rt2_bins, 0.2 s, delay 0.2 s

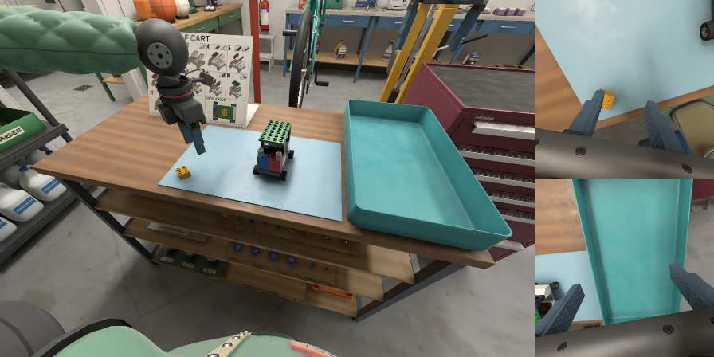R 736 -304 297, 0 0 -100, 0 -100 0, 110. L 536 244 110, 0 -1 -100, -65 -76 1, 52. Camera 141 9 417, 69 8 -72, 11 -99 0

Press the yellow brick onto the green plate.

0 128 128 128 128 128 128 0 126 137 110 128 128 122 135
